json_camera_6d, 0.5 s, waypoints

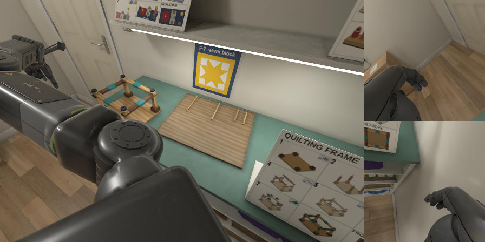R 432 487 104, -24 73 64, 92 -4 39, 96, tips 15 -12 123, 21 106 124, 4 106 125, -13 107 122, -28 104 102. L -615 -186 691, -11 63 77, 79 52 -32, 69, tips 15 -5 124, 23 -89 126, 7 -89 126, -10 -40 66, -21 -40 60. Base. Head 62 46. Camera 618, 0 -70 -72
{"right": {"position": [0.432, 0.487, 0.104], "rotation": [-0.314, -0.682, 0.660, 0.918, -0.041, 0.395], "gripper": 0.096, "thumb": [0.015, -0.012, 0.123], "index": [0.021, 0.106, 0.124], "middle": [0.004, 0.106, 0.125], "ring": [-0.013, 0.107, 0.122], "little": [-0.028, 0.104, 0.102]}, "left": {"position": [-0.615, -0.186, 0.691], "rotation": [0.601, -0.577, 0.553, 0.792, 0.523, -0.315], "gripper": 0.069, "thumb": [0.015, -0.005, 0.124], "index": [0.023, -0.089, 0.126], "middle": [0.007, -0.089, 0.126], "ring": [-0.010, -0.040, 0.066], "little": [-0.021, -0.040, 0.060]}, "base": [0.000, 0.000, 0.000], "head": [1.082, 0.800]}

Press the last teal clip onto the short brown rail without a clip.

{"done": true}
